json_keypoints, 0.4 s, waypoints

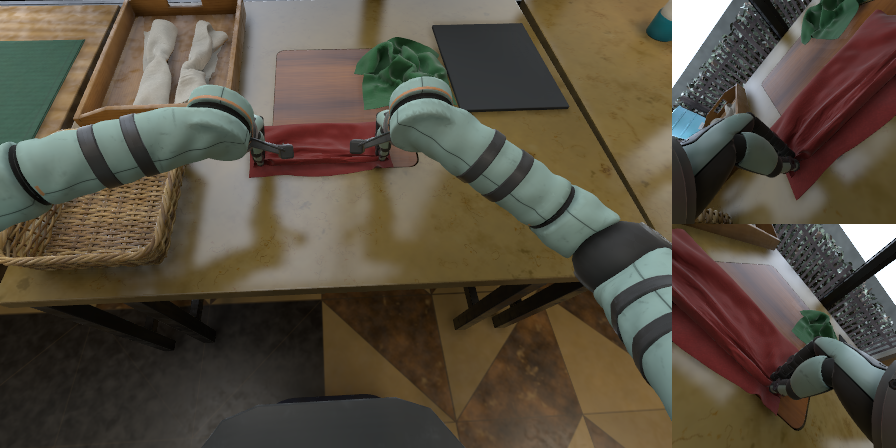R 611 -116 15, 0 1 -100, 100 0 0, 0, tips 12 32 105, 18 42 105, 3 40 105. L 610 107 14, 2 0 -100, -100 0 -2, 0, tips 12 -30 105, 14 -42 105, 3 -40 106. Base. Head -3 46. Camera 206 -4 483, 48 -4 -88, -5 -100 1
{"right": {"points": [611.0, -116.2, 134.9, 601.3, -115.5, 14.9, 621.3, -115.5, 15.0], "thumb": [12.2, 31.8, 105.3], "index": [18.2, 41.6, 105.3], "middle": [3.4, 40.1, 104.8]}, "left": {"points": [608.3, 106.7, 134.3, 600.4, 107.1, 14.2, 620.4, 107.1, 14.5], "thumb": [11.8, -29.9, 105.5], "index": [14.3, -41.8, 105.1], "middle": [3.1, -40.1, 105.8]}, "base": [0.0, 0.0, 0.000], "head": [-0.052, 0.801]}

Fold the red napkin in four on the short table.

{"right": {"points": [606.6, -116.3, 133.1, 584.0, -115.8, 13.1, 629.5, -115.7, 13.2], "thumb": [13.2, 18.1, 104.4], "index": [17.2, 59.8, 106.2], "middle": [3.4, 57.6, 105.6]}, "left": {"points": [604.7, 107.0, 132.7, 583.6, 107.4, 12.4, 629.0, 107.3, 13.0], "thumb": [13.0, -18.7, 104.6], "index": [17.5, -60.0, 106.2], "middle": [3.5, -58.7, 105.7]}, "base": [-0.1, 0.0, 0.000]}
